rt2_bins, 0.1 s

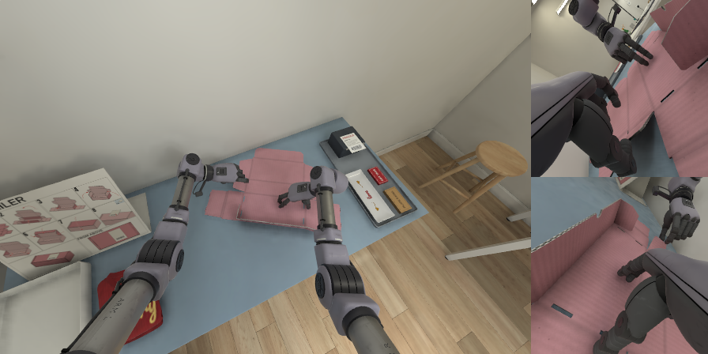R 550 -69 17, -4 2 -100, -2 100 2, 96, tips 15 -12 123, 26 105 125, 5 105 126, -11 40 66, -27 38 60. L 623 176 41, 35 -35 -87, -4 92 -38, 32, tips 15 -14 109, 24 -78 110, 5 -43 74, -11 -40 66, -27 -38 59. Base. Camera 227 9 794, 49 7 -87, 14 -99 0

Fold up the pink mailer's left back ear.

0 128 128 128 128 128 128 0 128 128 128 128 128 128 128 128 128 128 128 128 128 128 128 128 121 133 127 127 127 180 128 128 128 128 128 128 128 128 128 128 128 128 128 128 128 128 128 128
